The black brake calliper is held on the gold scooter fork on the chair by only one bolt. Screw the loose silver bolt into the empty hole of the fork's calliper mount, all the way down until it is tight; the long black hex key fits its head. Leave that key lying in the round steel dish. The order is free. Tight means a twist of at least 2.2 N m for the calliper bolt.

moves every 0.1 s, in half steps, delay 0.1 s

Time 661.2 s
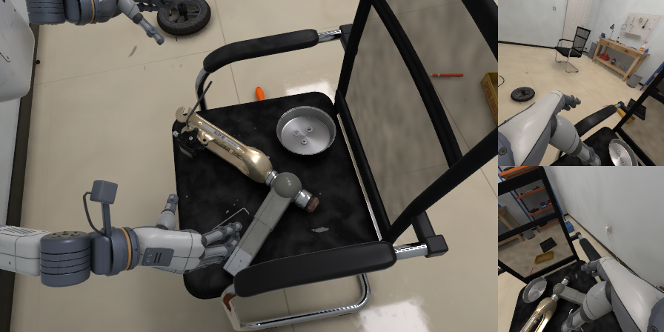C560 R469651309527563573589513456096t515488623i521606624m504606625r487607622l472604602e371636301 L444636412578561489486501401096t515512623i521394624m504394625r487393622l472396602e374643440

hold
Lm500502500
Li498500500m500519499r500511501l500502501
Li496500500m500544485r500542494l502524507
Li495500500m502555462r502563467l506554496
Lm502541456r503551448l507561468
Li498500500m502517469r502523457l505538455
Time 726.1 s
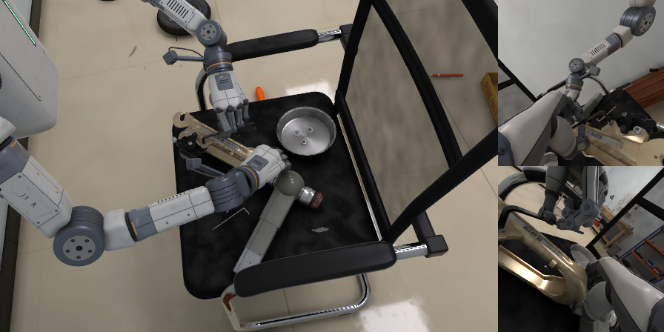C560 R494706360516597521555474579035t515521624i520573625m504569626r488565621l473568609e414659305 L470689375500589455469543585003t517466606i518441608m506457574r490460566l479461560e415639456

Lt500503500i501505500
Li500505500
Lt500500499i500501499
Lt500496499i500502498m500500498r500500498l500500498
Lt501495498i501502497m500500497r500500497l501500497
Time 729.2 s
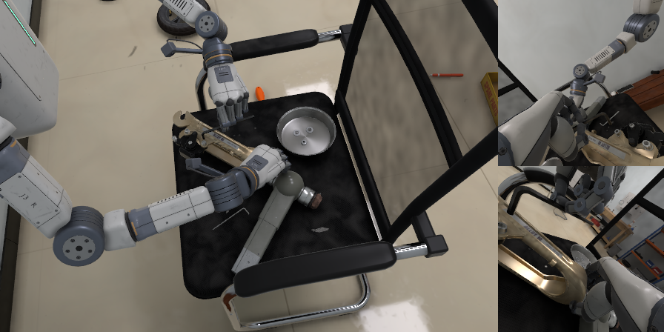C560 R494706360516597521555474580035t515521624i520573625m503568626r488564621l473568609e414659305 L470683375500589455469542585000t518463606i519448608m506455564r490458558l478459552e417636458

Rt506525494i500487497m501493498 L502500500
R494512503t503510498i500494499m500497499r500498499 L509484509498488502500e491502511
R494510503t500499500i500501500m500501500r500501500l500501500 L517466522499474506500
R494506503t500497500i500503500m500503500r500503500l500503500 L524462527501466508500
R494502503t501496500i500505500m500505500r500505500l500505500 L530468524501464508500
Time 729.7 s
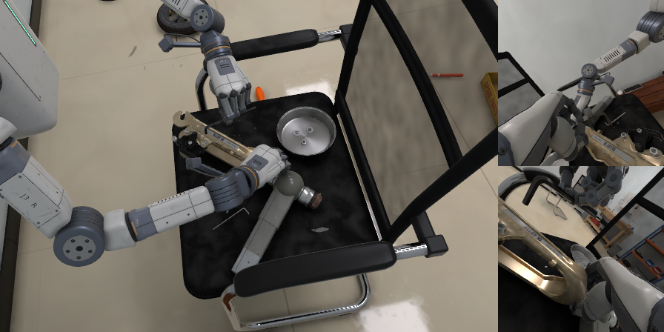C560 R494706360516597521555474579038t514519624i520574625m503570626r488565621l473568609e414659305 L473678378503589455457541580000t518463606i519448608m506455564r490458558l478459552e415636460

R496496503t501488500i500514500m501513500r500519501l500518500 L533476522499464508500
R498486500t501476500i501524500m501523500r500529500l498527497 L535482519499466510500
R500474498i501518500m501525499r500522501l500524495 L536488515499466510500
R500464500t500487500i501510499m500516499r500516499 L540494515499466508500
R500454498t500497500l501504498 L540496513497466508500
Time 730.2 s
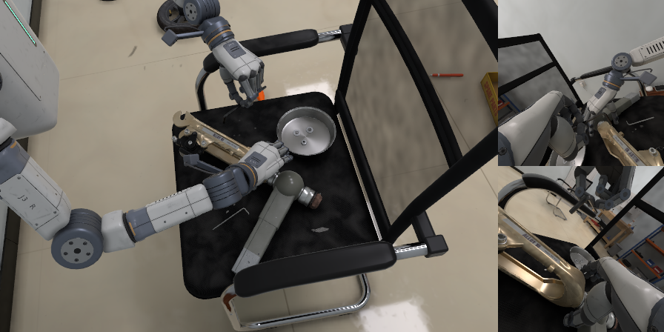C560 R493701360515597521555474579089t515494624i521598626m504598626r488595622l472598605e414658303 L484673384512590459428536559000t518463606i519448608m506455564r490458558l478459552e419620465

R497444496 L542496512497466508500
R494436487l500501500 L545498516499464510500
R489432477 L545500518499464510500
R481430466e489480465 L545498516499464508500
R478426457e484476460 L545498516499462508500
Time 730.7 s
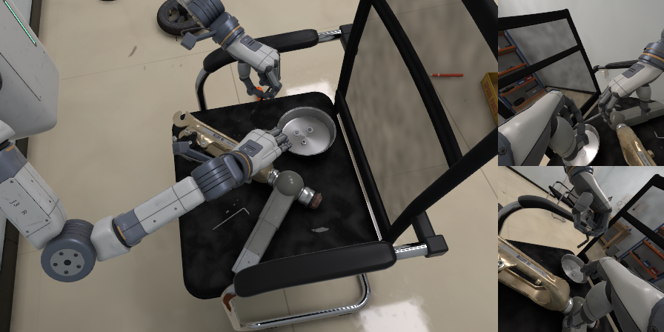C560 R491686356515597521555474579090t515494624i521599625m504599625r488599621l472600605e414655297 L495673388517591462411530535000t518463606i519448608m506455564r490458558l478459552e419625462

R475426451 L545498516499464508500
R475426449 L545498516501464508500
R473426449 L542502512501464508500
R473426451 L544506508499464508500
R475428451 L543512506499466510500
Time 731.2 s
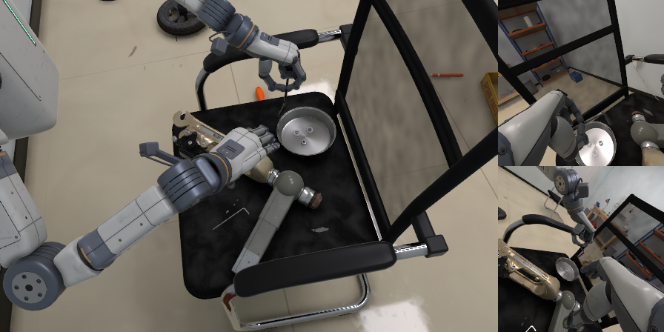C560 R484665343516597521555474579090t515494624i521599625m504599625r488600621l472600605e410646285 L508672392522593469403523502000t518463606i519448608m506455564r490458558l478459552e423630453

R475426449 L545518502501466510500
R475426449500500502500e488470473 L546528496501466508500
R475426451 L545536492501466506500
R481450466 L529528494501476504500
R492480487 L512512496
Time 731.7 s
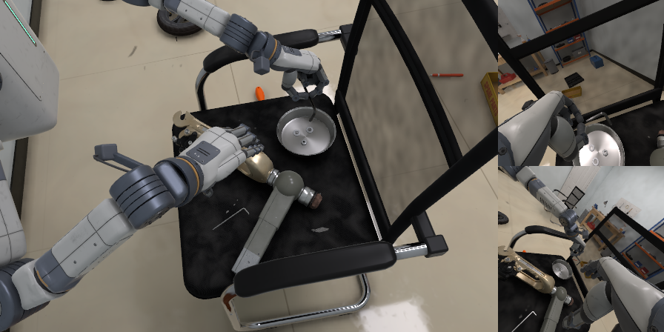C560 R477644329515596521555474579090t515494624i521599625m504599625r488600621l472600605e406637276 L520679392523594477406516471000t518463606i519448608m506455564r490458558l478459552e429631435

R500498498
hold
hold
R500506500 L500506500
R500518500e500518500 L500518500e502512500
R500534500e500534500 L500534500e502528500
